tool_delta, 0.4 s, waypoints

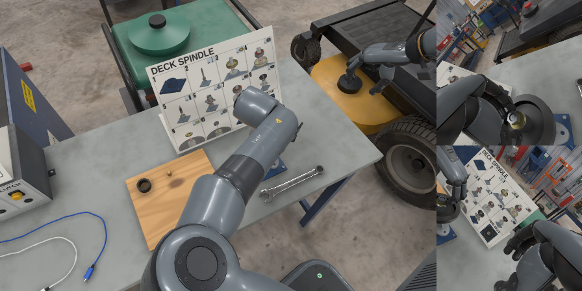R 366 537 515, 0 100 1, -73 -1 69, 44, tips 17 17 123, 26 77 125, 6 77 125, -13 40 67. L 127 634 436, -3 100 -2, -50 -3 -87, 28, tips 17 -25 123, 26 -69 125, 6 -69 124, -13 -40 66. Base. Camera 822, -1 85 52, 100 1 0

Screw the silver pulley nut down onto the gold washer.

R500500500500500500499t500500500i500499500m500500500r500500500 L503498501501502434499t500501500i500500500m500500500r500500500 B500500500
